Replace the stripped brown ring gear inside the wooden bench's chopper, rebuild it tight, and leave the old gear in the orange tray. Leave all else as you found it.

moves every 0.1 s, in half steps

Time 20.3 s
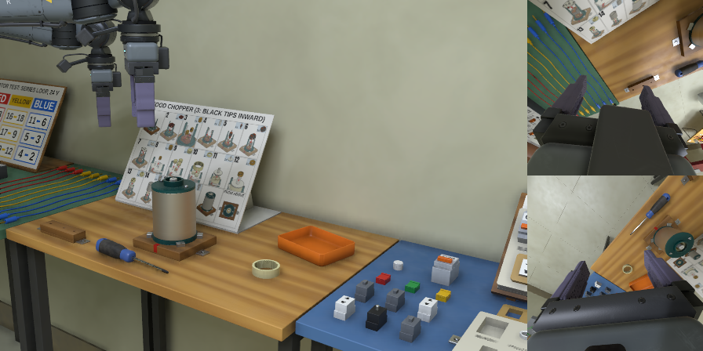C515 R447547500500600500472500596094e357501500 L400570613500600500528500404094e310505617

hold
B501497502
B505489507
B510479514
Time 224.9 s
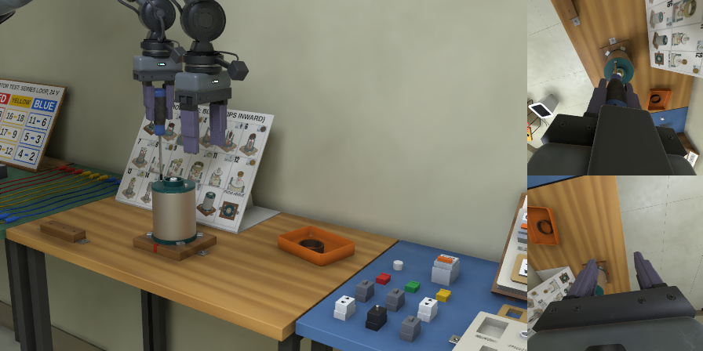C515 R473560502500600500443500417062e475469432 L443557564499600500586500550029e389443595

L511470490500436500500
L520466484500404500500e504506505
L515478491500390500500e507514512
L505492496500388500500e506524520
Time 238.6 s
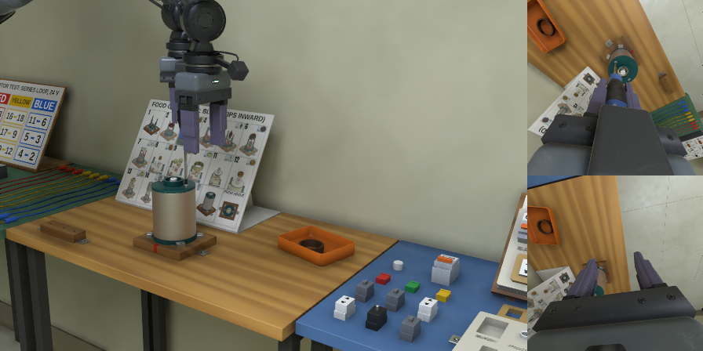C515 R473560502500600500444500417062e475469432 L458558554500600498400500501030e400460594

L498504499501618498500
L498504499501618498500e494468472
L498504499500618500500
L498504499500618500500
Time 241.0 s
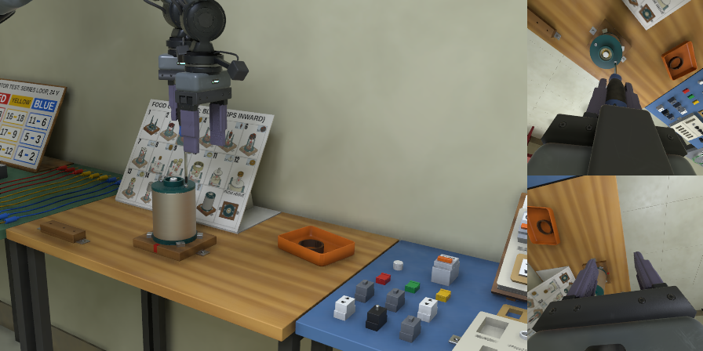C515 R473560502500600500443500417062e475469432 L458556554499600501600501505030e399452587

L498500499500384500500
L500498500500384500500
L500500500500384500500
L500500500500384500500e505524518
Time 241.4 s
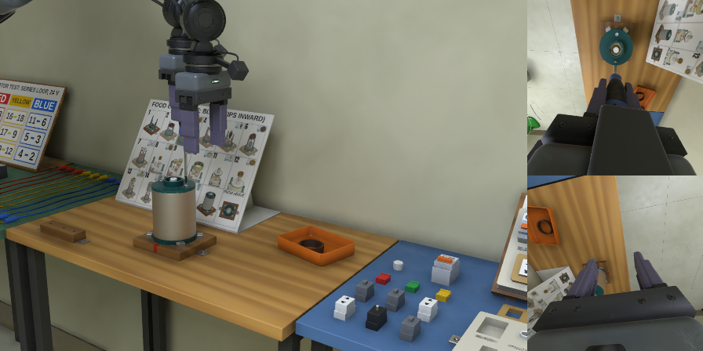C515 R473560502500600500443500417062e475469432 L458556554499600500559501581030e401459593

L500500500500382500500
L501500498500384500500
L501500498500384500500e504524512
L500500500502384501500e501506503
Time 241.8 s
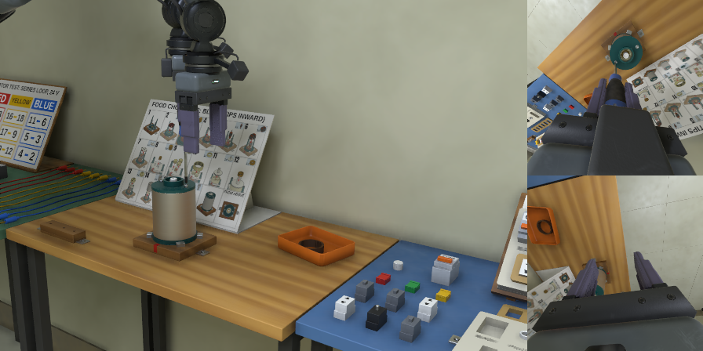C515 R473560502500600500443500417062e475469432 L458556554499600499473501596030e402465597

L500500500500384500500e499500502
L500500500500384500500e498498503
L500500500500382500500e500504504
L501500498500382500500e499500502
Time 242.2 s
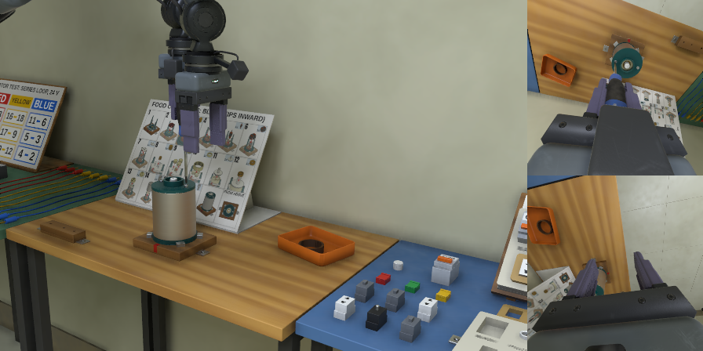C515 R473560502500600500444500417062e475469432 L458556554500600499408501539030e401465597

L500500500499384502500e499500502
L500498500500384500500e499500502
L500498500500384500500e500500500
L500500500500384500500e500502500
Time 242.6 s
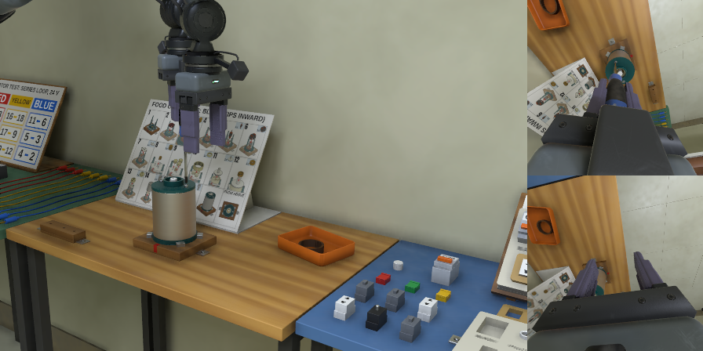C515 R473560502500600500444500417062e475469432 L458556554501600499412501452030e401465597

L502502501500386500500e499496497
L499506502500406500500
L500510500500440500500
L500510500499514502500
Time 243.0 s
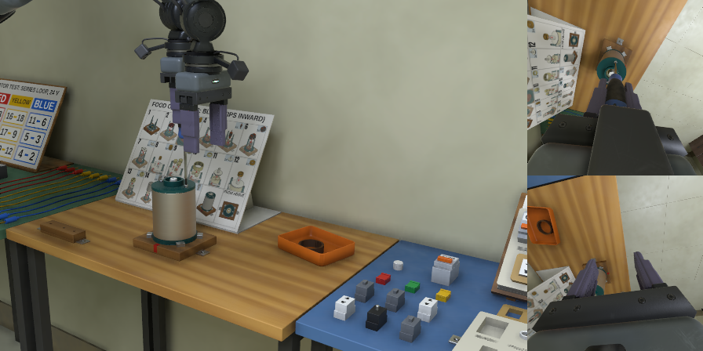C515 R473560502500600500444500417062e475469432 L458557554501600500462501407030e402467598

L500504500500582500500
L500504500498612499500
L498504499500618500500
L499504497501618498500e494466480
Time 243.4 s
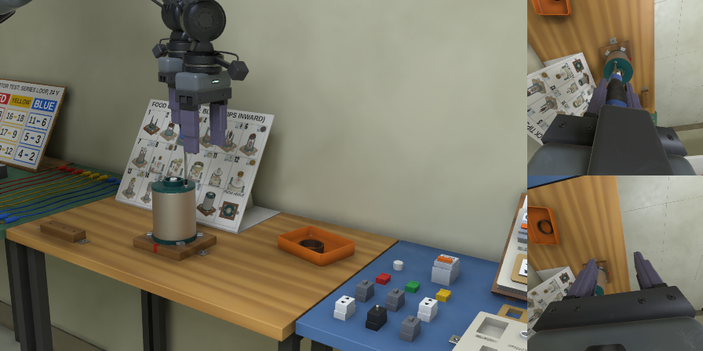C515 R473560502500600500444500417062e475469432 L458558554500600499410500457030e401463596

L499504497501618498500
L498504499500618500500
L498504499500618500500
L498504499501618498500e494468472
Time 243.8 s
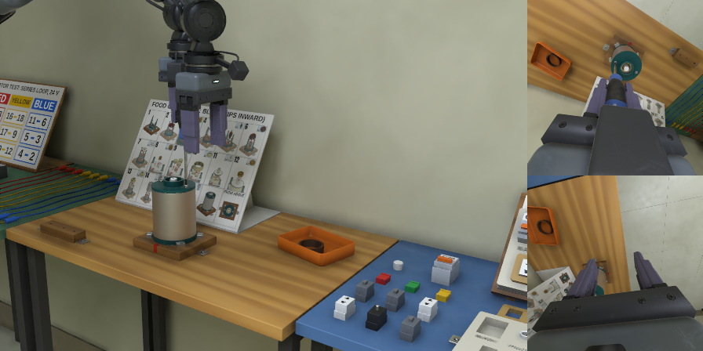C515 R473560502500600500443500417062e475469432 L458558554499600499410500544030e400456591

L498504499500618500500
L498504499500618500500e494468465
L498504499500618500500
L498504499501618498500e495480475
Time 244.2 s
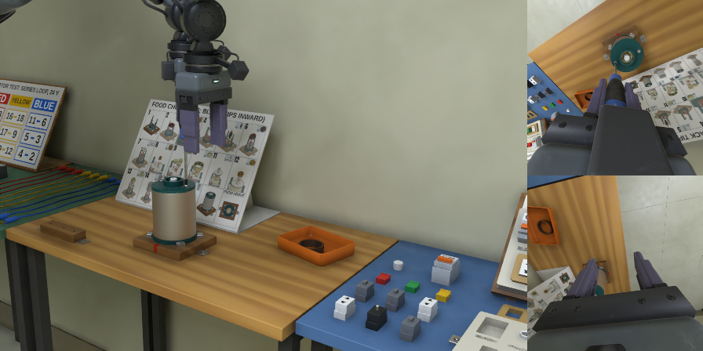C515 R473560502500600500444500417062e475469432 L458558554498600499479501598030e398449584

L498504499501616498500e498496492
L500504500500616500500e502504501
L499504502500618500500e503504502
L499504502500618500500e502502501
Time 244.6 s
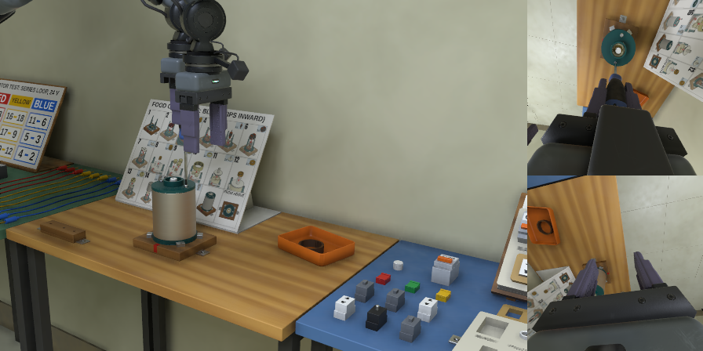C515 R473560502500600500444500417062e475469432 L458558554499600500563500578030e398449583

L500504500500616500500e501500498
L500504500500616500500e500502500
L500504500500618500500e501504503
L500504500500618500500e500500500
